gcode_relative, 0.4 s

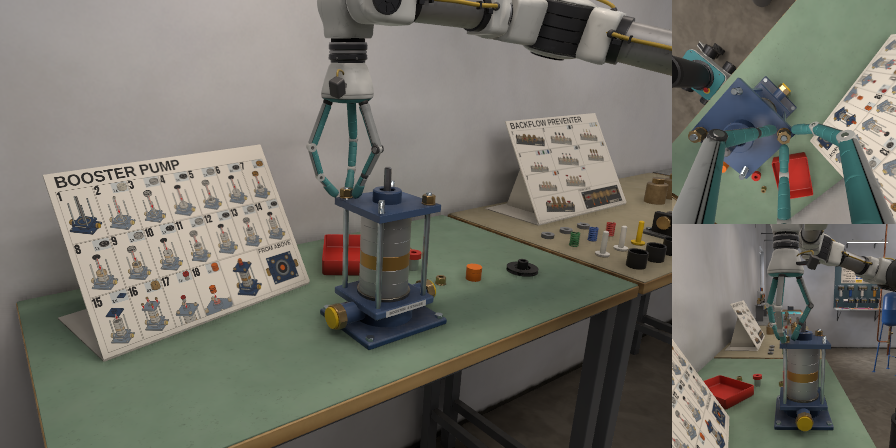R 539 254 233, 0 0 -100, 98 18 0, 27, tips 0 -20 199, 17 10 200, -17 10 199. Camera -149 811 458, 75 -58 -31, -61 -79 1

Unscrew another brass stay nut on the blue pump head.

G91 G1 X0.1 Y-0.2 Z-0.1 A-0.1 B0.1 C-47.2 S26.6
M100 (thumb) 0.0 1.5 0.0
